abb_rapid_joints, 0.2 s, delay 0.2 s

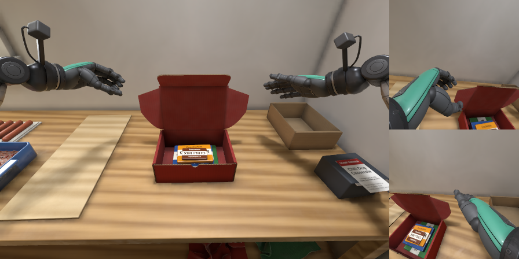R joints 54 44 -13 87 79 -75 32, 612 -248 1081, 2 73 -69, 100 -2 1, 28, tips 55 104 75, 26 139 102, 4 154 102, -18 145 98, -40 123 85. L joints 54 43 -17 94 70 -60 46, 640 206 1123, 24 -77 -59, -97 -18 -16, 44, tips 15 -17 124, 21 -76 125, 4 -77 125, -12 -77 122, -27 -79 109. Torso joints 240. Base. Head -1 27. Camera 149 -2 1310, 82 -2 -57, -3 -100 0
T_ROB_R: MoveAbsJ [54.1,43.9,-13.3,86.9,78.8,-74.8,32.0], vmax, fine, tool0;
T_ROB_R: g_MoveTo 27.8;
T_ROB_R: Set_thumb [55.2,103.7,74.5];
T_ROB_R: Set_index [25.9,139.2,102.2];
T_ROB_R: Set_middle [4.1,153.7,101.5];
T_ROB_R: Set_ring [-17.6,144.8,97.8];
T_ROB_R: Set_little [-39.5,123.0,85.1];
T_ROB_L: MoveAbsJ [53.9,42.9,-16.9,94.4,70.2,-60.0,45.9], vmax, fine, tool0;
T_ROB_L: g_MoveTo 44.2;
T_ROB_L: Set_thumb [14.7,-17.3,124.2];
T_ROB_L: Set_index [21.1,-76.3,125.5];
T_ROB_L: Set_middle [4.3,-76.6,124.9];
T_ROB_L: Set_ring [-12.3,-77.3,121.5];
T_ROB_L: Set_little [-27.4,-79.1,109.1];
Set_torso [240.3];
Set_base [0.0,0.0,0.0];
Set_head [-1.5,27.5];

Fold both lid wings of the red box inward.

T_ROB_R: MoveAbsJ [55.9,41.7,-10.1,80.1,78.5,-70.0,37.8], vmax, fine, tool0;
T_ROB_R: g_MoveTo 28.5;
T_ROB_R: Set_thumb [55.9,103.2,75.2];
T_ROB_R: Set_index [27.0,143.7,96.5];
T_ROB_R: Set_middle [4.2,154.0,100.8];
T_ROB_R: Set_little [-39.8,123.2,84.7];
T_ROB_L: MoveAbsJ [55.8,43.0,-14.8,83.9,79.0,-66.0,42.3], vmax, fine, tool0;
T_ROB_L: g_MoveTo 43.8;
T_ROB_L: Set_thumb [14.8,-17.1,124.3];
T_ROB_L: Set_middle [4.4,-76.6,124.9];
T_ROB_L: Set_ring [-12.4,-77.6,121.5];
T_ROB_L: Set_little [-27.5,-79.2,109.1];
Set_base [0.0,0.1,0.0];
Set_head [-1.4,27.6];
